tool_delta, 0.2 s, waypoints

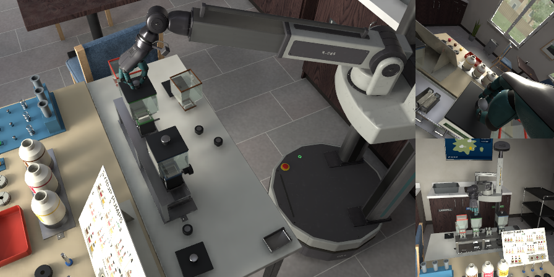R -246 935 936, 3 100 -1, -90 2 -43, 19, tips 14 30 122, 24 64 123, 6 64 122, -8 29 64, -17 31 56. Base. Camera 1322, -1 80 60, 100 1 0

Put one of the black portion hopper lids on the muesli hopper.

R500499502500500500485t502513496i498492498m500495498r500500499l500500501 B500500500
